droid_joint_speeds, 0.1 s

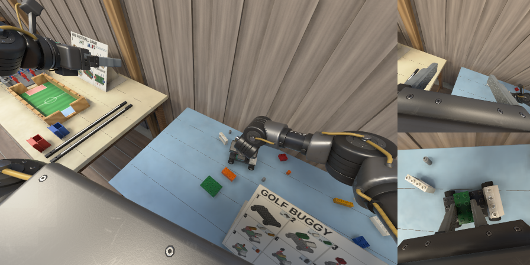R joints 74 -1 -106 74 -61 -35 -22, 579 11 57, 44 4 -90, 7 -100 -1, 30. L joints 51 113 -31 142 -44 -13 -48, 425 474 492, 88 -3 -48, -3 -100 2, 110. Torso joints 766. Base. Camera 120 31 716, 58 25 -78, 40 -92 0

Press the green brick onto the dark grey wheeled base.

[0.00, 0.00, 0.00, 0.00, 0.00, 0.00, 0.00, 1.00, 0.00, 0.00, 0.00, 0.00, 0.00, 0.00, 0.00, 0.00, 0.000, 0.000, 0.000, 0.00]
